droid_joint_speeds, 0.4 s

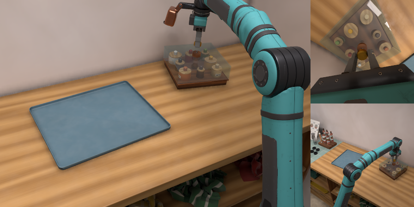R joints -6 21 69 0 89 -65, 863 90 154, 0 0 -100, -95 31 0, 31. Base. Camera -353 460 748, 80 -13 -59, -13 -99 4

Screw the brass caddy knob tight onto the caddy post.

[0.00, 0.00, 0.08, 0.00, -0.08, 0.00, 0.81, 0.000, 0.000, 0.000]
